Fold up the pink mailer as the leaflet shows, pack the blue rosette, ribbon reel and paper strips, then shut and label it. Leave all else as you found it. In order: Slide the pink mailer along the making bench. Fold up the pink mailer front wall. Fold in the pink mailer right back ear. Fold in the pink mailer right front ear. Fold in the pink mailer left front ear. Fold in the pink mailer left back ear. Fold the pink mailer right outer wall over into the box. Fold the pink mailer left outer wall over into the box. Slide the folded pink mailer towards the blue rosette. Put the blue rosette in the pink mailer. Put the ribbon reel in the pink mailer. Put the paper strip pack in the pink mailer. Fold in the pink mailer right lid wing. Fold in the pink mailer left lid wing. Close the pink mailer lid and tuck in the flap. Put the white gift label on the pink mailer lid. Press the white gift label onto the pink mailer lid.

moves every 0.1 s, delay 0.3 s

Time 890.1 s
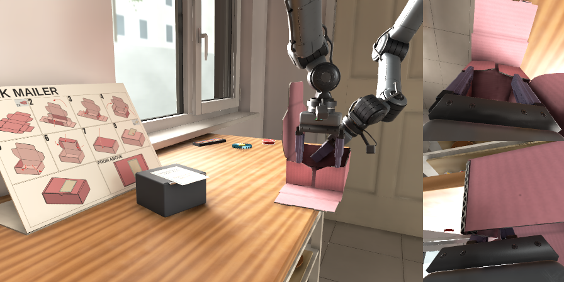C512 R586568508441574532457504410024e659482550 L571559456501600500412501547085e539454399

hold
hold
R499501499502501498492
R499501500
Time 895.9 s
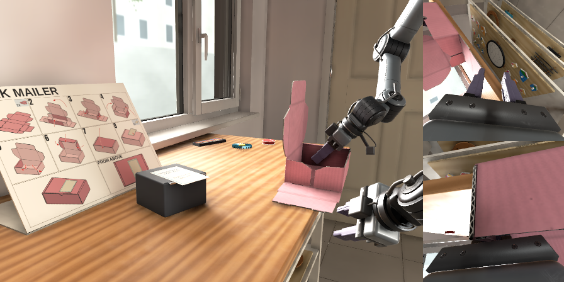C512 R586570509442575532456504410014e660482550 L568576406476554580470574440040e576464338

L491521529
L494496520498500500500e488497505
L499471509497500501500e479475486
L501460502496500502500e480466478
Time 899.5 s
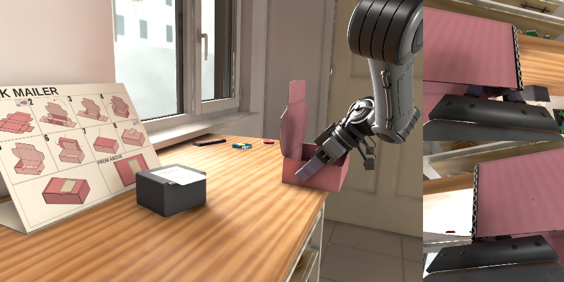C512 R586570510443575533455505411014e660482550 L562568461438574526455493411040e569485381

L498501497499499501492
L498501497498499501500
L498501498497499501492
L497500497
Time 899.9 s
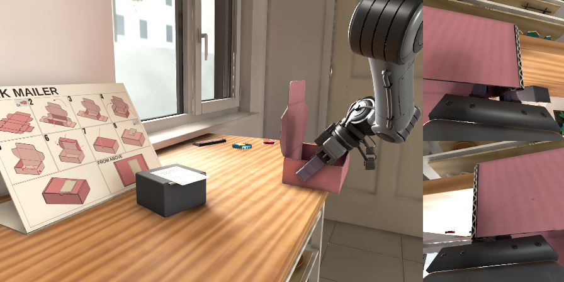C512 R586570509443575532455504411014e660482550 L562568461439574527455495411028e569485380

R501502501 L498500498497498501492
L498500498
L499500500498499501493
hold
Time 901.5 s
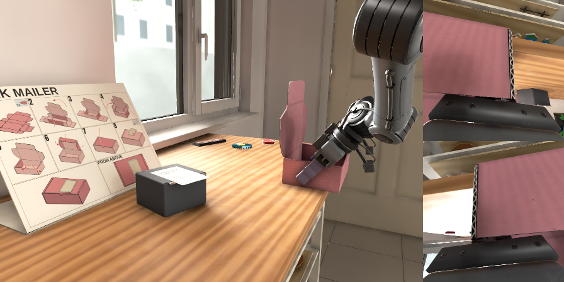C512 R586570510443575532455505411014e660482551 L562570459440576526455495411015e570485378

R481501508 L483500508
R475501512 L475499512e494498507
R474501513 L472499514500500503500
R476502512 L473500513
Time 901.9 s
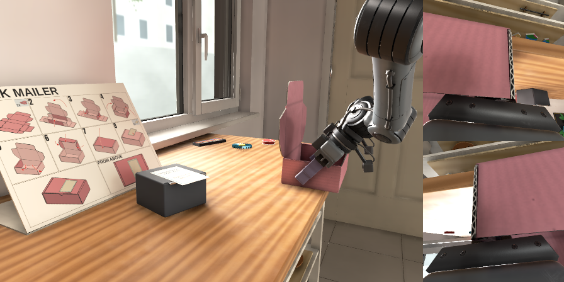C512 R584570510443575532456504410014e660482551 L561570460440576525455494411015e570485378

R479502509e489500496 L477501511
R487502506 L485501506
R494502502
hold
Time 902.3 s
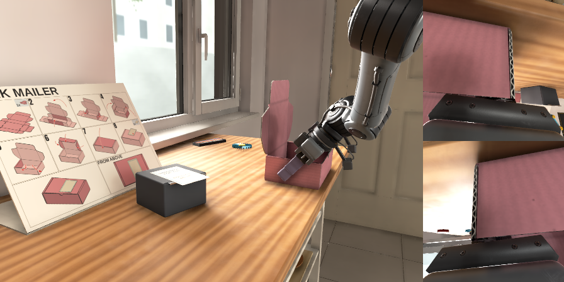C512 R575570515442575533455505411014e660482550 L551570465440575526455495411015e568484378

hold
L499501500 B503501500
B513504500
B527509500
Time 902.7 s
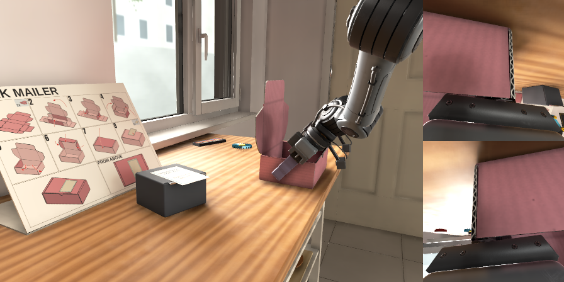C512 R572570517442575533455505411014e658482550 L547570467440575526455495411015e568484378

B541512500
B550515500
B555516500
B555517500
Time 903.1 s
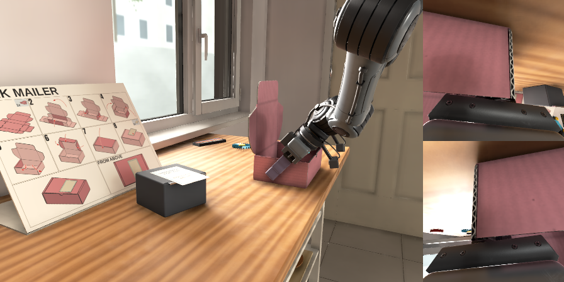C512 R565570518443576532456505411014e653482552 L540570468440576526455495411015e562484379

B551515500
B542513500
L500501500 B531509500
B517505500
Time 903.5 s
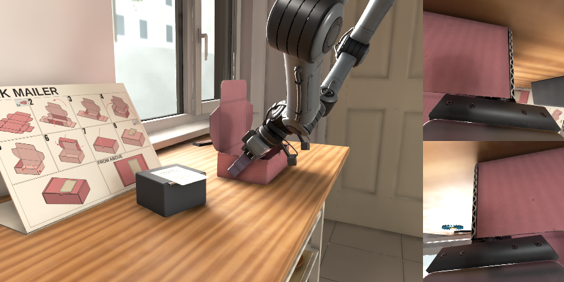C512 R539570524442575532455504411014e629482557 L515570474440575526455495411015e538484385

hold
hold
hold
hold
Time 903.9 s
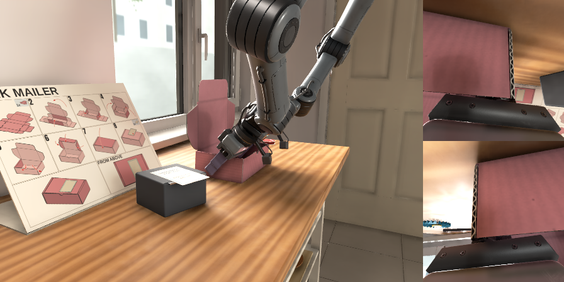C512 R527570527442575533455504411014e614482561 L502570477439575527455495411015e524484389

hold
R501500500500500500540 L501500500500500500526
R501500500500500500540
R500500500501500500540
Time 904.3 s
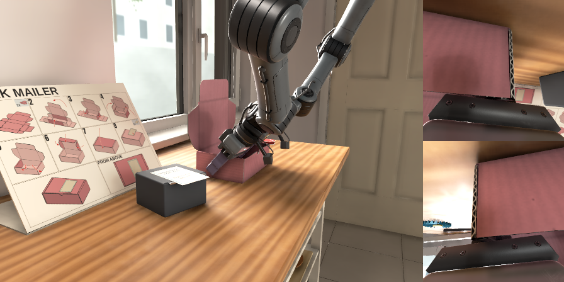C512 R527570527442575533455504411014e614482561 L503570477439575527455495411015e524483389

R500500500502500500540
R500500500502500500540
R500500499501500500540
R500500500500500500540
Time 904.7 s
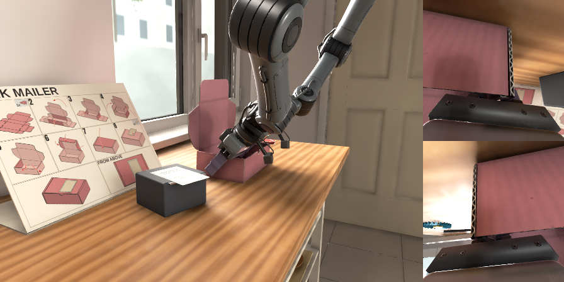C512 R527570527442575532455503411019e615482561 L503570477440575527455496411038e524483388

R500500500500500500540
hold
R500501500
hold
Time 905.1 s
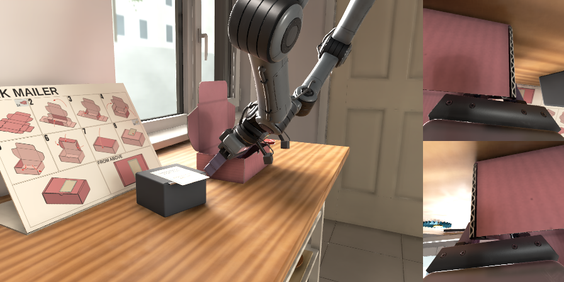C512 R528570527442575532455504411053e615482561 L503570477440575527455495411041e524483389

L500501500
hold
hold
R501498500 L502499499
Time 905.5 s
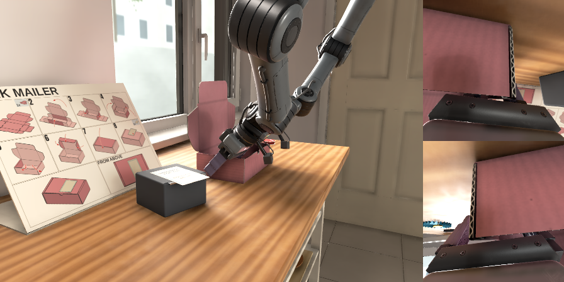C512 R527570527442575532455504411093e614482561 L503570477440575527455495411041e524483389

R511486495 L513484494
R524471489 L524468487
R531466495 L521465476500502500500
R533469509500500499500e510479527 L510468469500505500500e483477474
R526477525498500496500e527476530 L497474476500511500500e483471465
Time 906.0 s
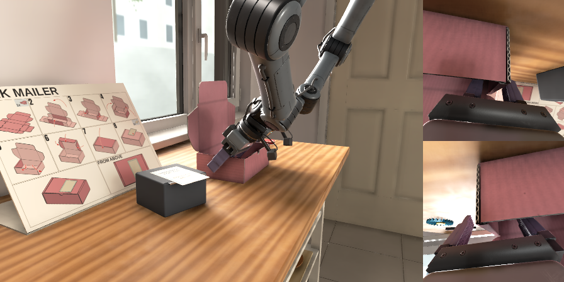C512 R531565525442575532455504411093e615481562 L507565475439575527455495411041e523483388

R517484538496500494500e546478528 L489481488501516499500e486467461
R508492542496500493500e547483518 L488487495501516499500
R500498539495500493500e534490508 L489489497501515499500
R494503538495500492500e519495503 L489490498500515499500
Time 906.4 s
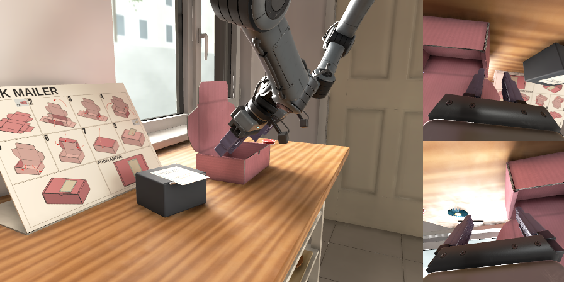C512 R543553531445578530455504411093e622473573 L510552465444575534444496417041e516473377

R489508540495500491500e503500500 L487489498500517498500
R484511543494500490500e489502499 L487488499501518498500
R481512543494500490500 L487488497501519498500
R482514541494500490500 L487488497501519498500
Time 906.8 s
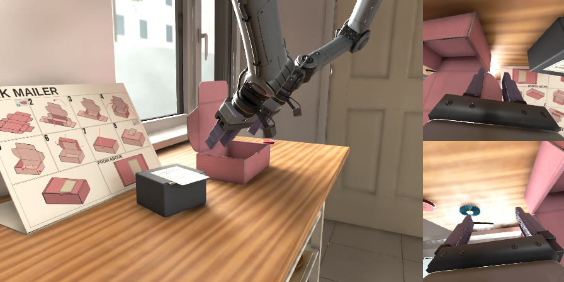C512 R543553549455586525456502410093e637468578 L505547464455576547426497433041e512461365

R484519538494500491500 L487488497500519498500
R487519530495499493500 L487488497500519498500
R493511516498499496500 L487488497501519498500
L488488496501519498500
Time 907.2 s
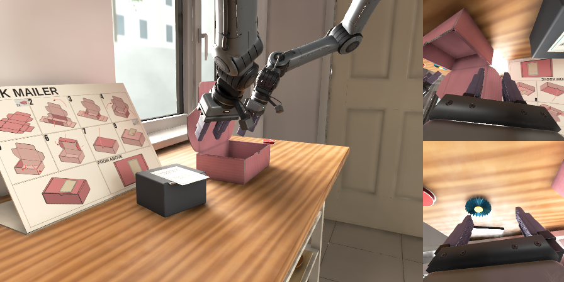C512 R535559568467593517455500411093e630469577 L499542463472576558410500456041e509449358

L488488496500519498500
L487488497500518499500
L487489499501518499500
L488491501501519498500
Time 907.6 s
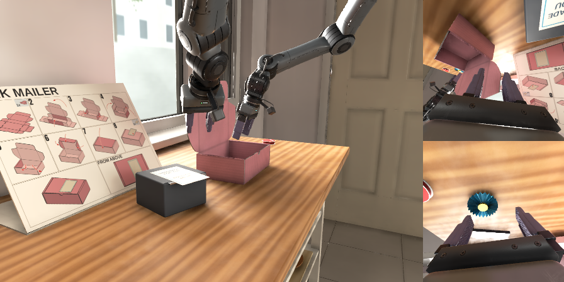C512 R532563574472595513456500410093e622470576 L494536461492576564401503484041e507440355

R500500500 L488494504501519498500
L488496507501519498500
L488498508500519499500e482500528
L489499508500516499500e484498527
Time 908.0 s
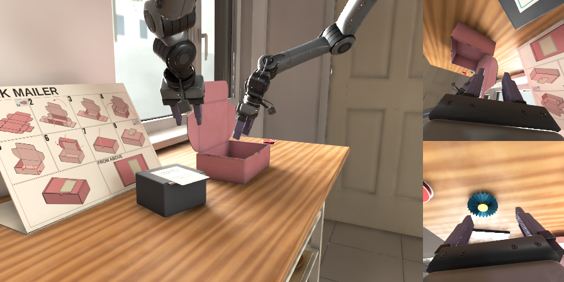C512 R532563574472595514456500410093e623470576 L489532461509576565401505509041e504437357

L494500505500509499500
hold
hold
hold
